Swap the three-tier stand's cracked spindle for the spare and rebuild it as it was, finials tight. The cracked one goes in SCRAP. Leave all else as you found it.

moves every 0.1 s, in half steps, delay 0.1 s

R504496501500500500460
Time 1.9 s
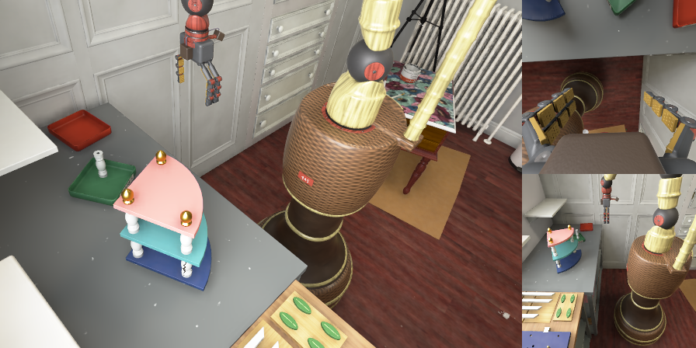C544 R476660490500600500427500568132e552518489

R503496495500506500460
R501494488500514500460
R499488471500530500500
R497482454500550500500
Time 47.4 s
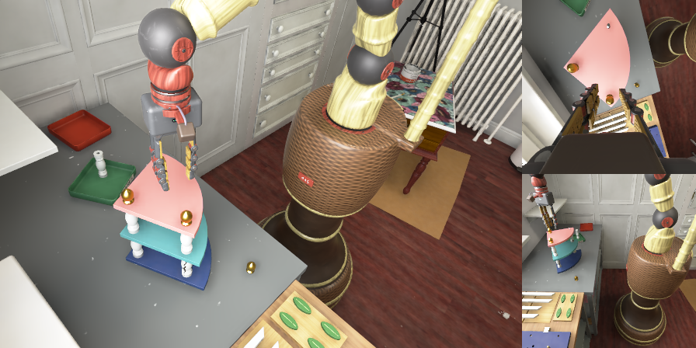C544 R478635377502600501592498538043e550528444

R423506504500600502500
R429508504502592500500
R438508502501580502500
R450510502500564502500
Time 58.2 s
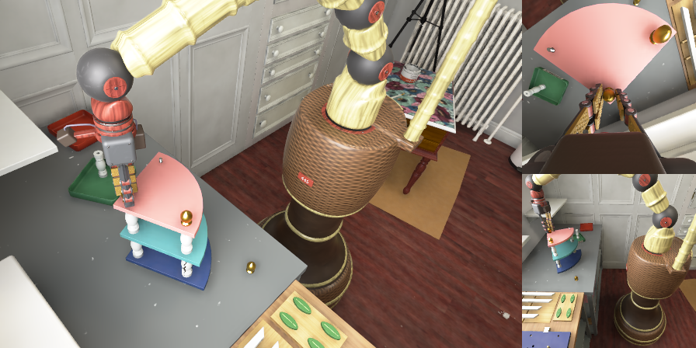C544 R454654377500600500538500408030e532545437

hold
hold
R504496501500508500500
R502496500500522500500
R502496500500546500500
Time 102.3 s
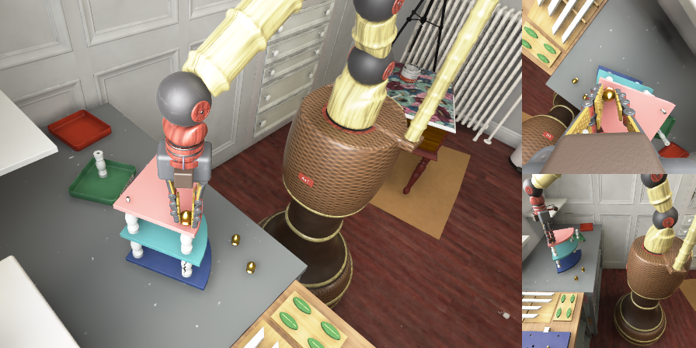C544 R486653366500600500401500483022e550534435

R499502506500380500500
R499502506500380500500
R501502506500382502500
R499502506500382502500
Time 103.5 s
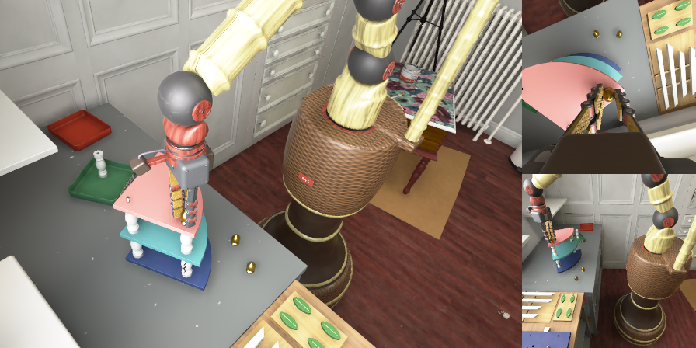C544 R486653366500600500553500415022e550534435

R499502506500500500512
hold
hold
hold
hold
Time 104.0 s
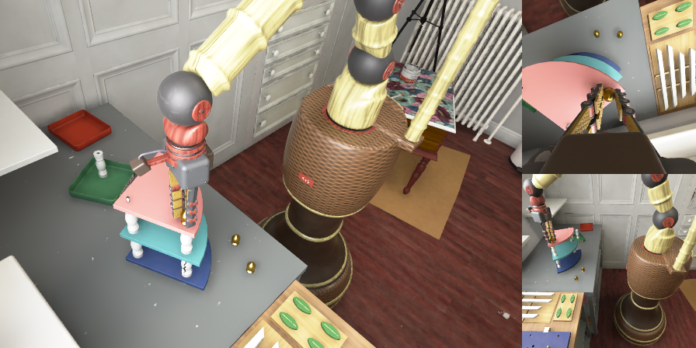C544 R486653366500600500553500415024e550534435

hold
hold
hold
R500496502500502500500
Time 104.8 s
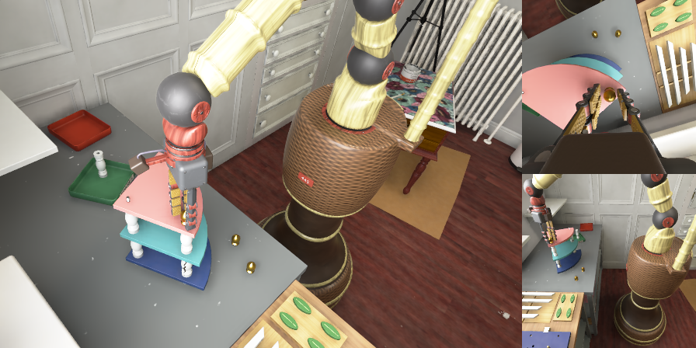C544 R486653366500600500548500412034e550534435

R501496504500604500500
R499496504500610500500
R500498502500614500500
R500498502500614500500
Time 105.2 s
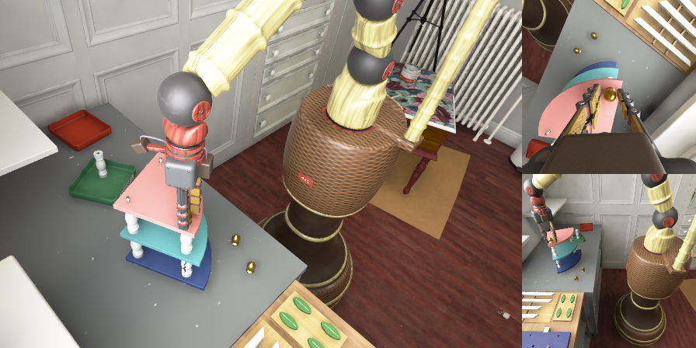C544 R486653366500600500480500402034e550534436

R501496502500614500500
R501494502500612500500
R501496502500612500500
R501498504500614500500
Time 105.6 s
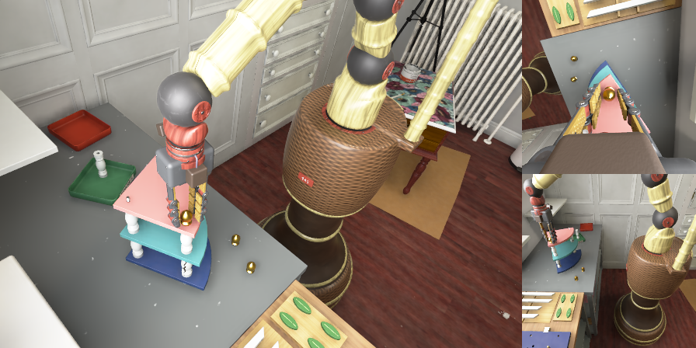C544 R486653366500600500416500445034e550534435

R499498504500614500500
R499496504498614500500
R500496502498612500500
R501496502500612500500
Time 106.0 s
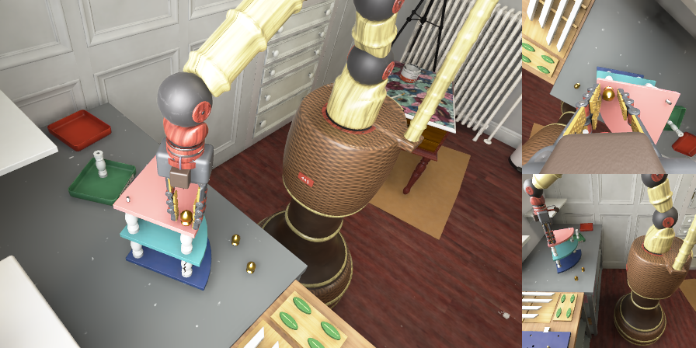C544 R486653366500600500402500520034e550534436

R501496502500614500500
R501496502500614500500
R501496504498614500500
R501496504499612498500
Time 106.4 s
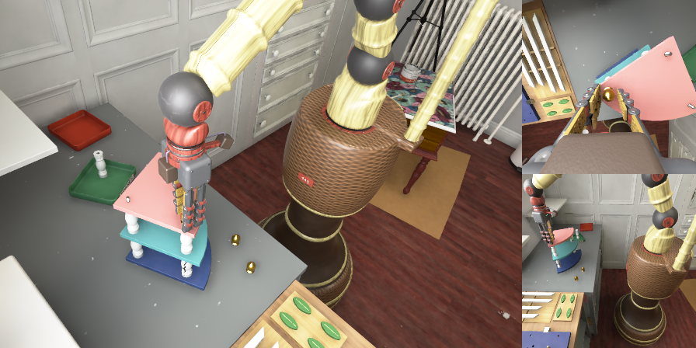C544 R486653366499600500445499583034e550534436

R499496504499612498500
R500496502500614500500
R500498502500614500500
R501496502500614500500
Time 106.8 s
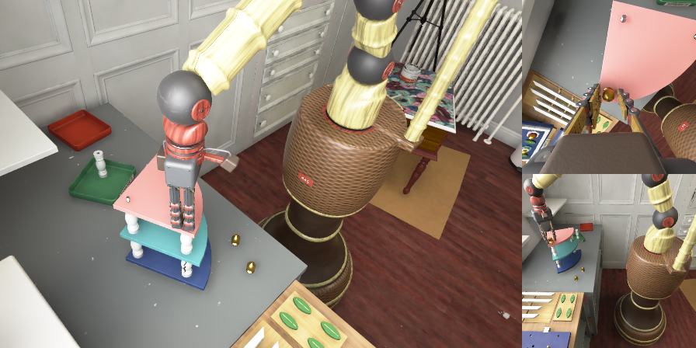C544 R486653366500600500520500598034e550534436

R501496504500612500500
R501496504500612500500
R501496502498614500500
R501496502498612500500
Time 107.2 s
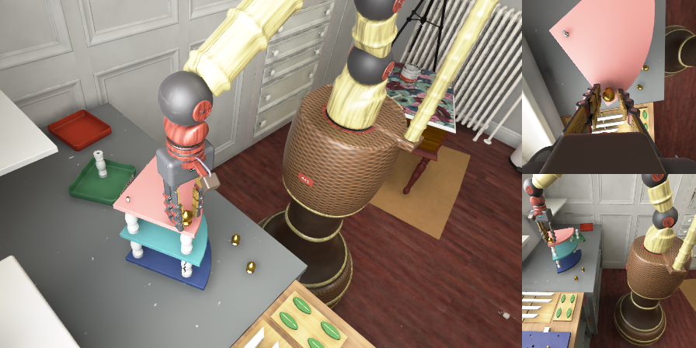C544 R486653366499600500583500556034e550534436

R500496502500602500500
R499498504500588498500
R500498502500566500500
R501496504500542500500
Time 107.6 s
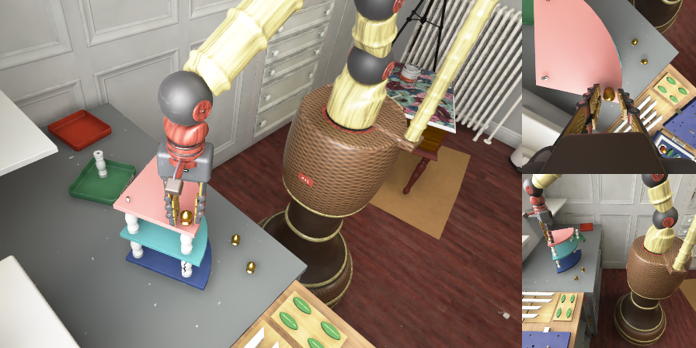C544 R486653366500600500599500489034e550534436

R501496502500520500500
Re490496489
Re490498489
hold
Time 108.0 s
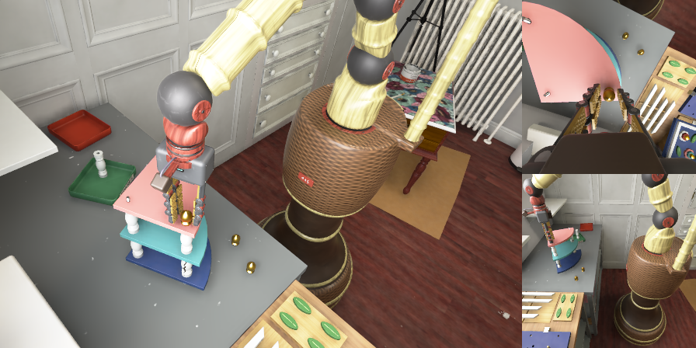C544 R486653366500600500595500469034e550534435

hold
R501496504
R501496502500500500466
R500496502
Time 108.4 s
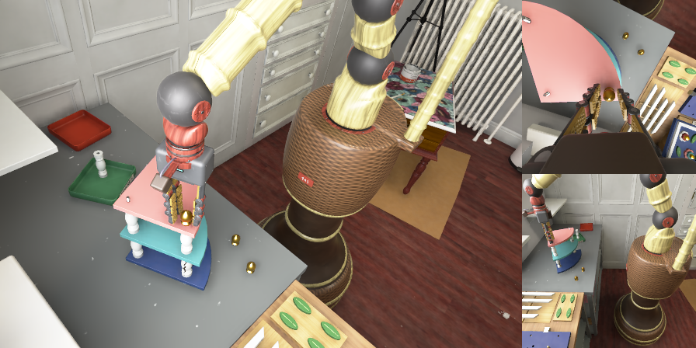C544 R486653366500600500595500469034e550533435

hold
R500496502
hold
hold
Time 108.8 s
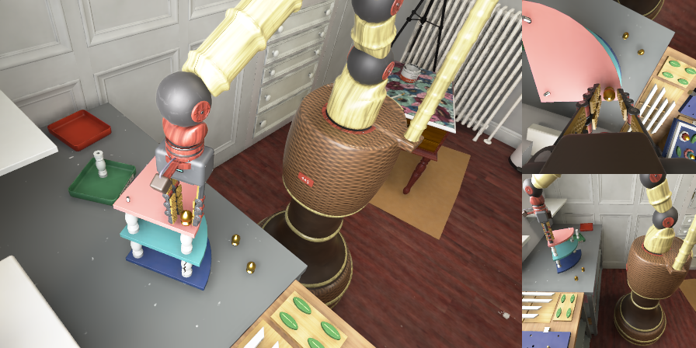C544 R486653366500600501595500469034e550533435

R501498504498492500500
R499498504498478500500
R499500504500452502500
R499500504500424502500
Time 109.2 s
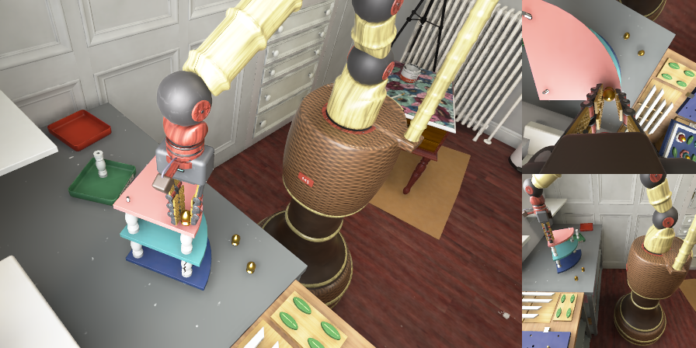C544 R486653366500600500597500475023e550533435

R499502504500402500500
R499502504500392500500
R499502504500388502500
R499502504500386502500
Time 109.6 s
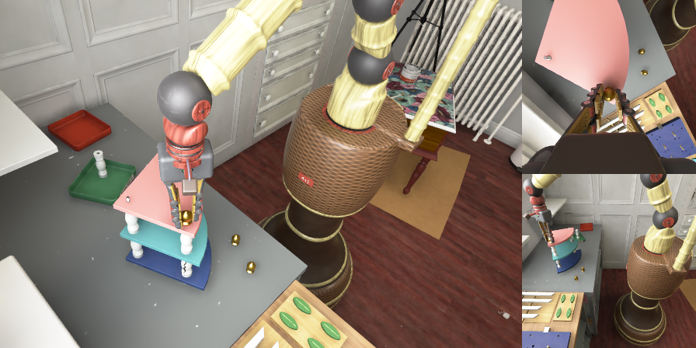C544 R486653366500600500594500535022e550533435

R499502504500386502500
R499502504500386502500
R499502504500386502500
R499502504500386502500
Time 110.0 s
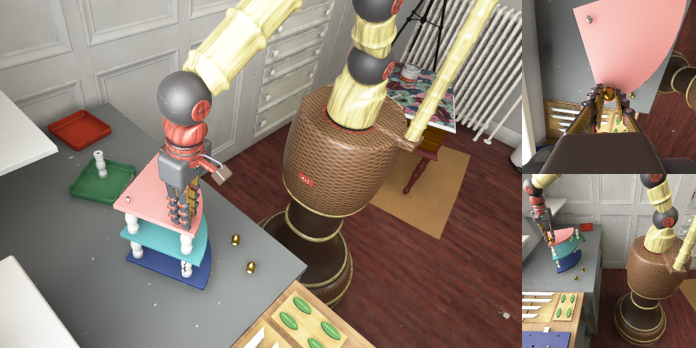C544 R486653366500600500542500591022e550534435

R499502504500386502500
R499502504500386502500
R499502504500386502500
R499502504500386500500
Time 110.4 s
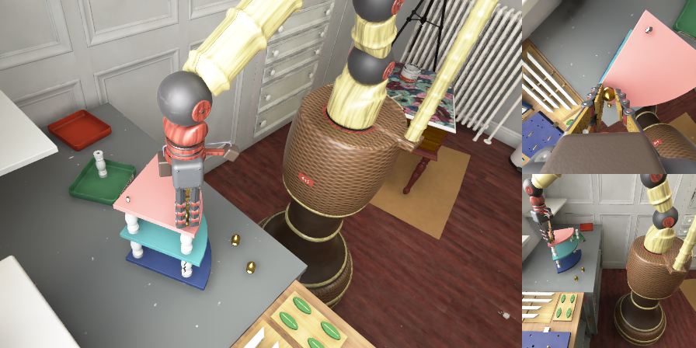C544 R486653366500600500465500594022e550534435

R499502504500386500500
R499502504500386500500
R499502504500386500500
R499502504500386500500
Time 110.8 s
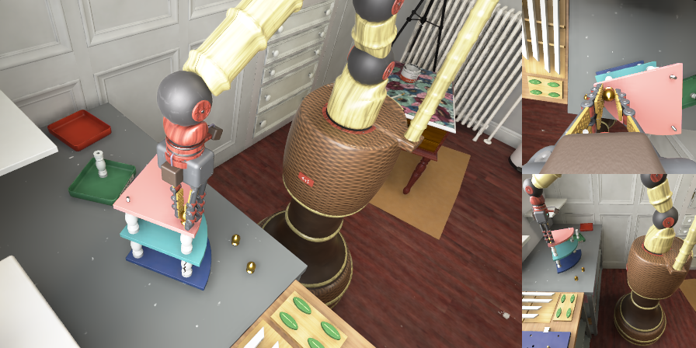C544 R486653366500600500409500542022e550534435

R499502504500386500500
R499502504500386500500
R499502504500386502500
R499502504500386502500
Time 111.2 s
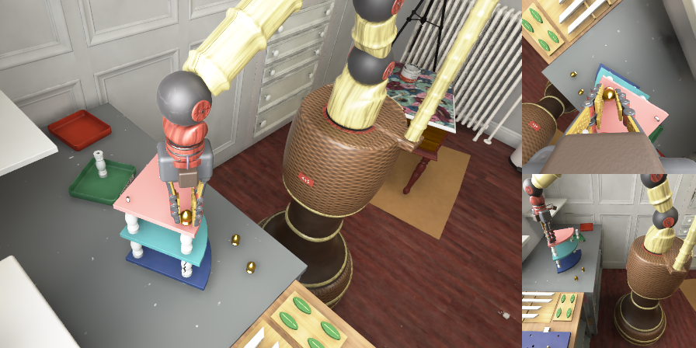C544 R486653366500600500406500465022e550534435

R499502504500386500500
R499502504500386500500
R499502504500386502500
R499502504500386502500
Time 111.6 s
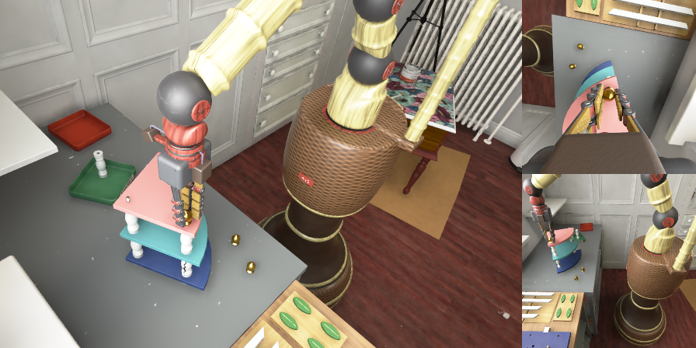C544 R486653366500600500458500409022e550534435

R499502504500392502500
R499502504500402500500
R499502504500422500500
R499502504500448500500
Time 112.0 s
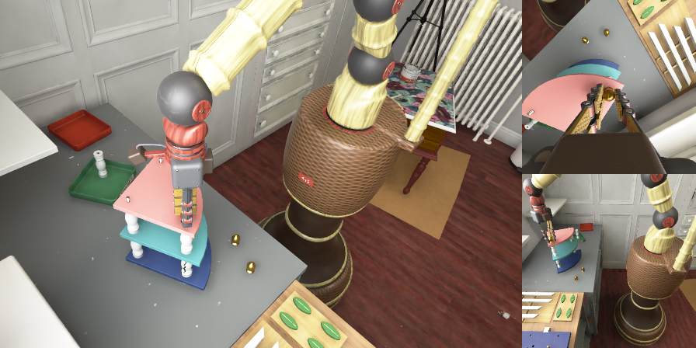C544 R486652366500600500530500405022e550534435

R499502504500470500500
hold
hold
hold
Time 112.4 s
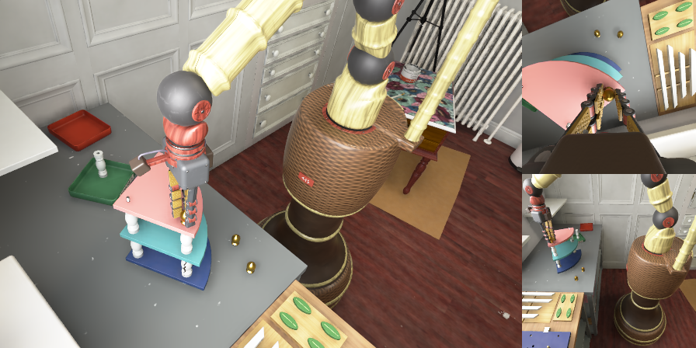C544 R486652366500600500554500416022e550534435

R499502504500500500512
hold
hold
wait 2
R501494504
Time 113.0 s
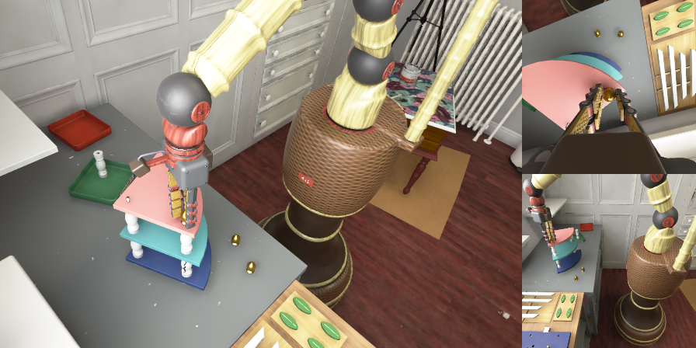C544 R486653366500600500554500416030e550534435

hold
hold
R500498502498508500500
R500498502498522500500
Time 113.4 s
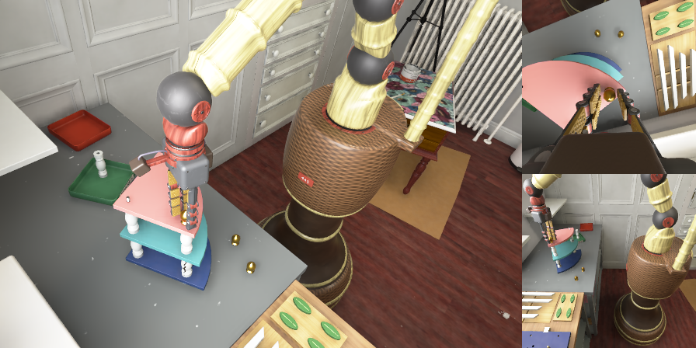C544 R486653366500600500554500416034e550534435

R499496504500548500500
R501494504500576500500
R501496502500596500500
R501496502500608500500
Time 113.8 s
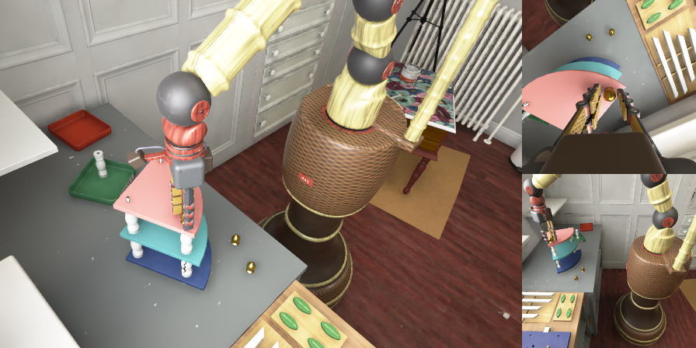C544 R486653366500600500526500403034e550534435

R500496502500612500500
R500496502500614500500
R500496502500614500500
R501496502500614500500
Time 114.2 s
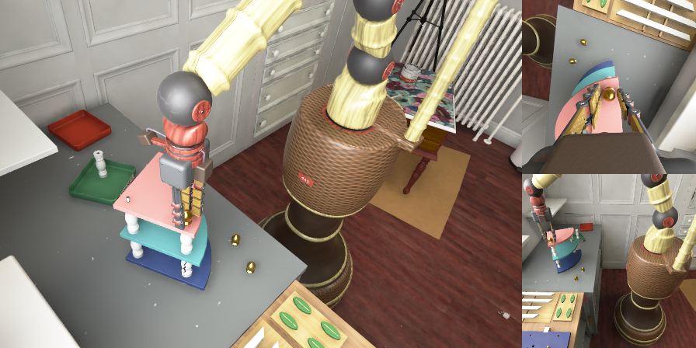C544 R486653366500600500452500412034e550534435

R501496504500612500500
R501496504498612500500
R499496504498614500500
R500496502500614500500
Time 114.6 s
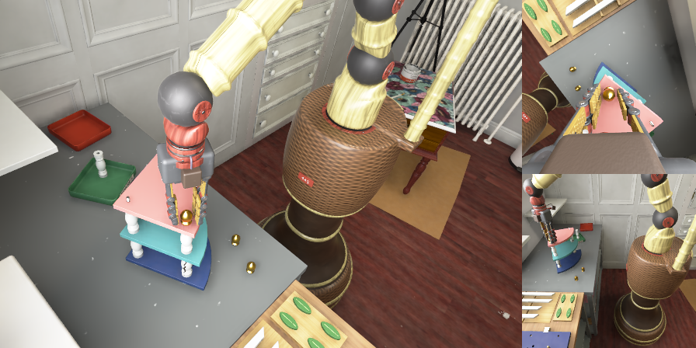C544 R486653366499600500404500471034e550534436

R500496502500614498500
R500496502500612498500
R501496504498612500500
R501496504500614500500
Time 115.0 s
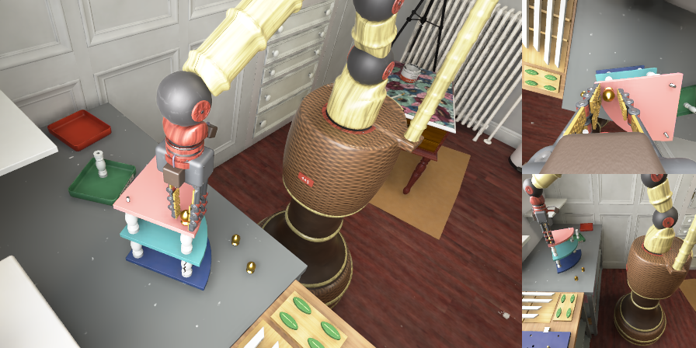C544 R486653366500600500412500547034e550534435

R501496502500614500500
R500496502500614500500
R501496502498612500500
R501496504498614500500
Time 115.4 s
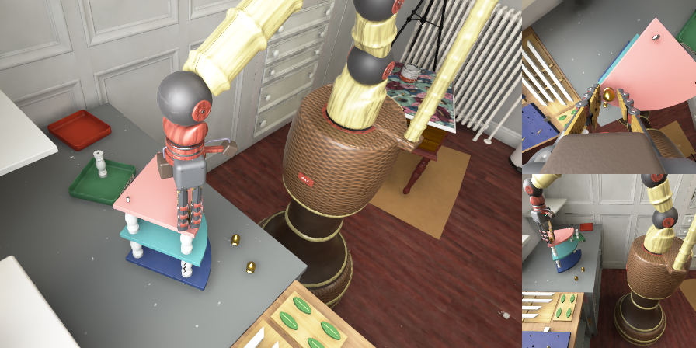C544 R486653366500600500471500596034e550534435

R501496504498614500500
R500496502500614498500
R500496502500612498500
R500496502500612500500
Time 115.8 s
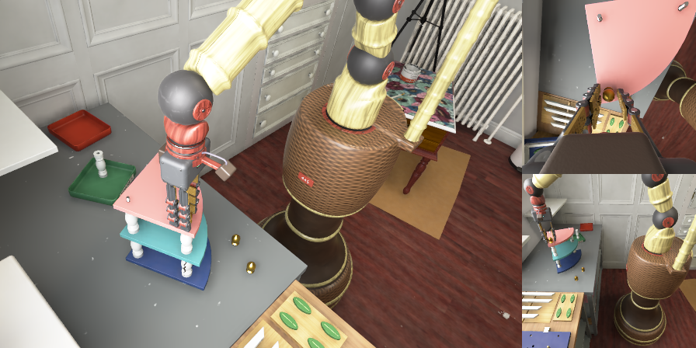C544 R486652366500600500538501592034e550534436

R501498504500614500500
R501496502500614500500
R501496502500608500500
R501496502500596500500
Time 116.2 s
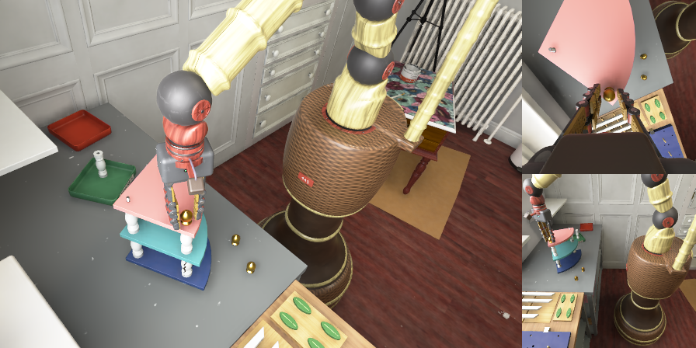C544 R486652366500600500596500529034e550534435

R501496504498576500500
R499496504498552500500
R499496504500530500500
Re490500489
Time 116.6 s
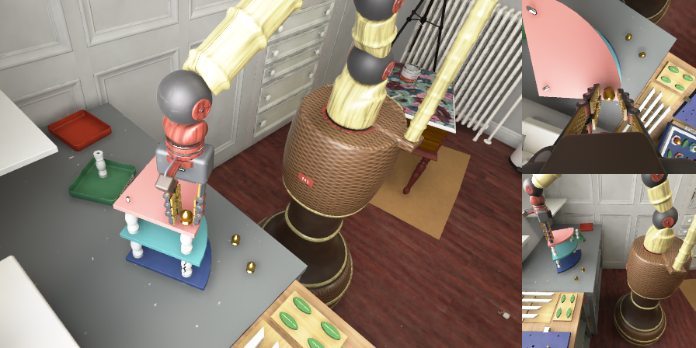C544 R486652366500600500597500475034e550534436

hold
hold
hold
R501498502500500500466
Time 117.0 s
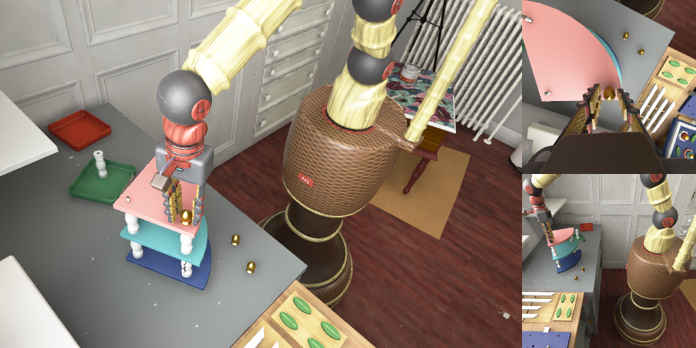C544 R486652366500600500595500470034e550533435

R501498502
hold
hold
hold
hold
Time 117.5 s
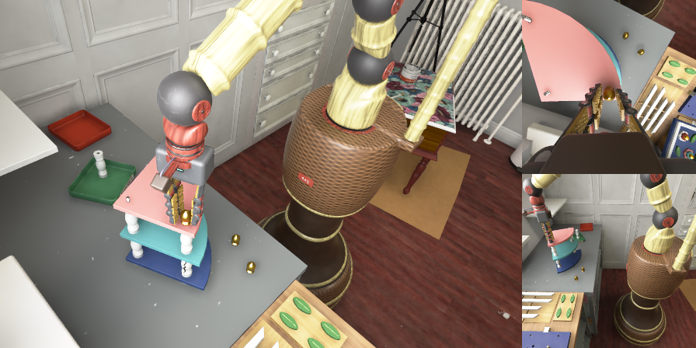C544 R486652366500600500595500470024e550533435

hold
hold
hold
hold
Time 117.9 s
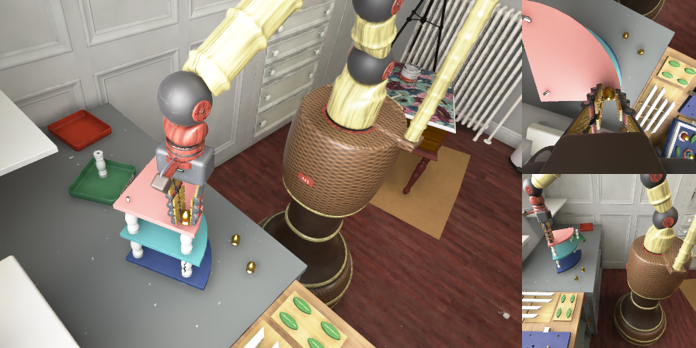C544 R486652366500600500595500470022e550533435

hold
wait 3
R499496504500498500500
R499498504500486500500
R499498504500468500500
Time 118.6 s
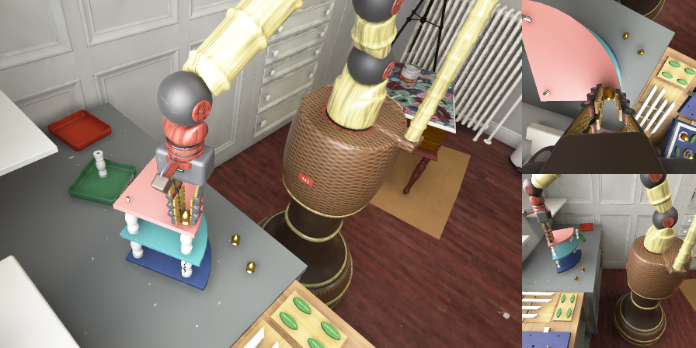C544 R486652366500600500596500471022e550533435

R499500504500438500500
R499502504500412500500
R499502504500396500500
R499502504500388502500
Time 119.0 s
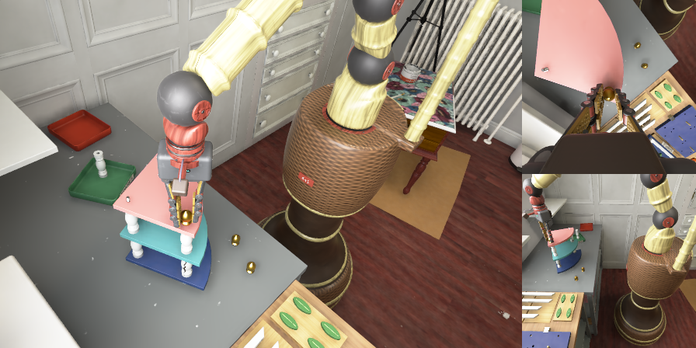C544 R486652366500600500599500516022e550533435

R499502504500386502500
R497502503500384500500
R497502503500386500500
R497502503500386500500
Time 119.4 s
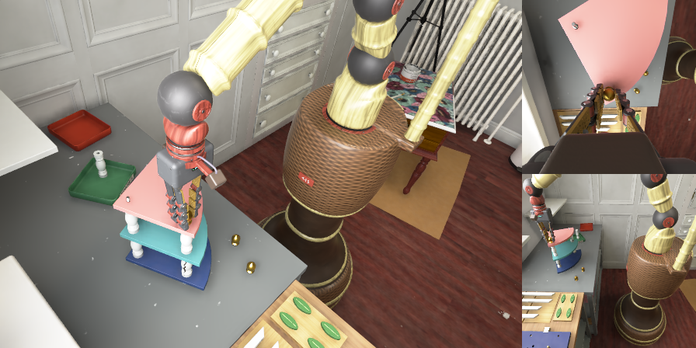C544 R486652366500600500566500575022e550534435

R499502504500386502500
R499502504500384502500
R499502504500384500500
R499502504500384500500
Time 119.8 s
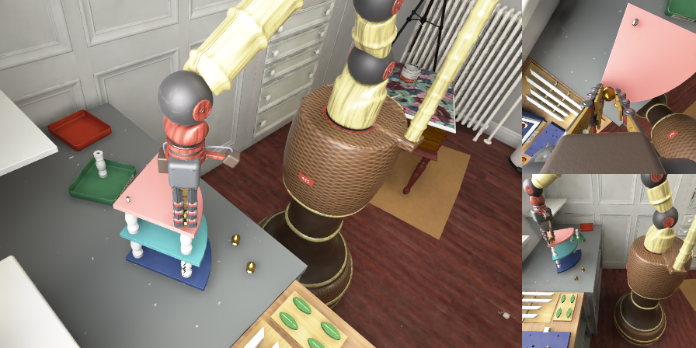C544 R486652366500600500485500599022e550533435

R499502504500386500500
R499502504500386500500
R499502504500386502500
R499502504500384502500
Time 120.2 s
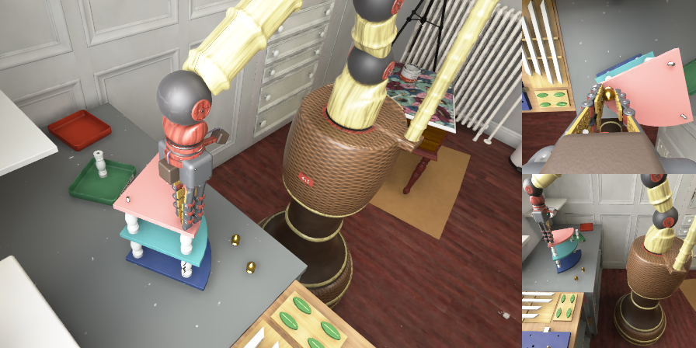C544 R486652366500600500420500559022e550534435

R500502502500384502500
R500502502500384500500
R500502502500386502500
R501502504500386502500
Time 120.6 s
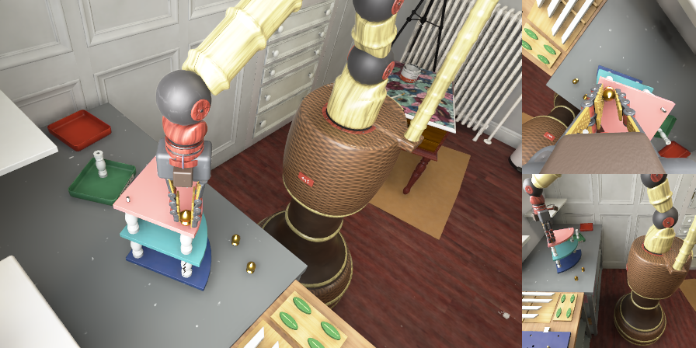C544 R486652366500600500401500485022e550534435

R501502504500386502500
R501502504500384502500
R501502504500384502500
R501502504500384502500
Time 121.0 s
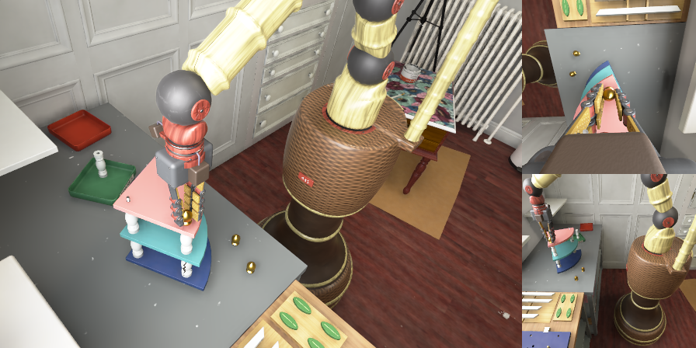C544 R486652366500600500441500419022e550534435

R501502504500386502500
R501502504500388502500
R501502504500396502500
R501502504500410500500
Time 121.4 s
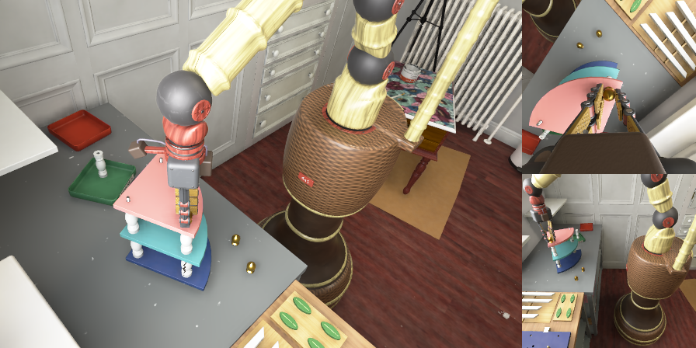C544 R486652366500600500514500401022e550534435

R501502504500434500500
R501502504498456500500
R501502506498478500500
hold
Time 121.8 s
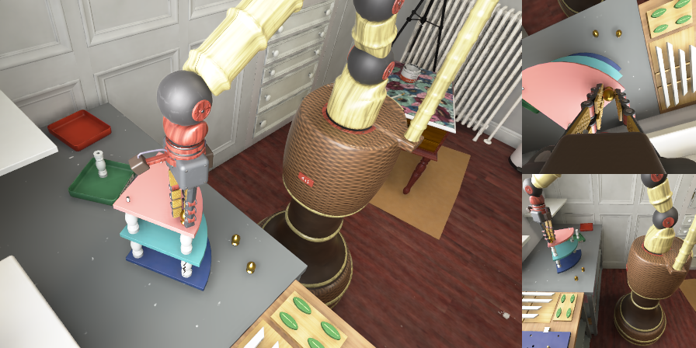C544 R486652366500600500552500415022e550534435

hold
R501502506500500500512
hold
hold
hold
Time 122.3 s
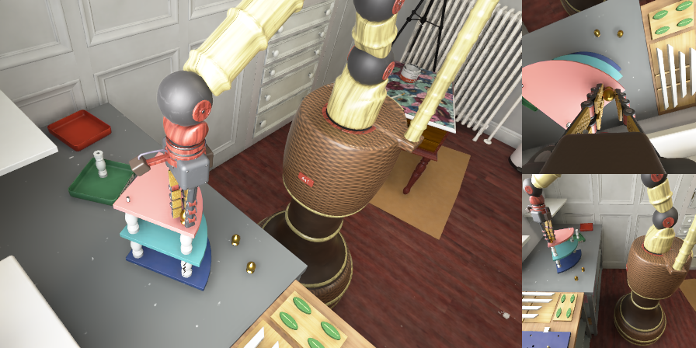C544 R486652366500600500553500415022e550534435

hold
hold
hold
hold
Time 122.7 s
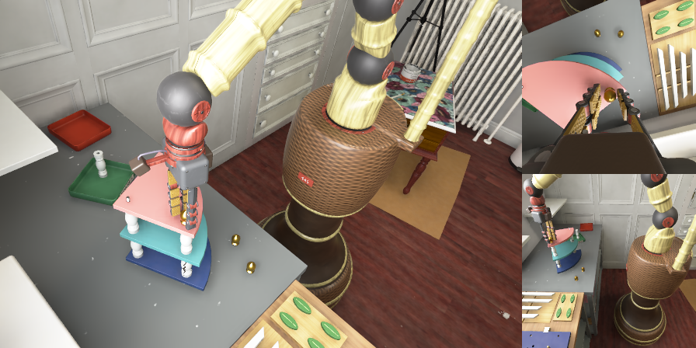C544 R486653366500600500553500415034e550534435

R500496502500502500500
R500496502500514500500
R500496502498532500500
R501496502498562500500
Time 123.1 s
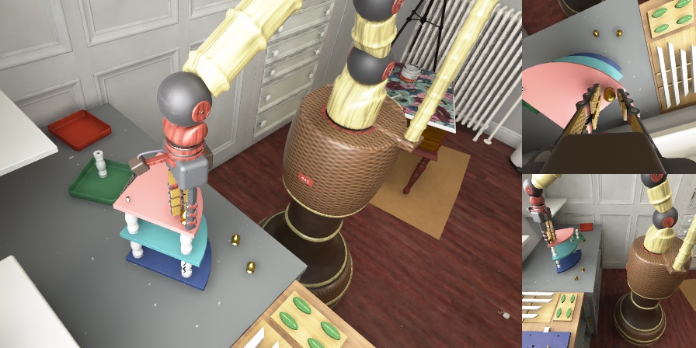C544 R486653366500600500548500412034e550534435

R501496504500586500500
R501496502500604500500
R500496502500610500500
R500496502500614500500
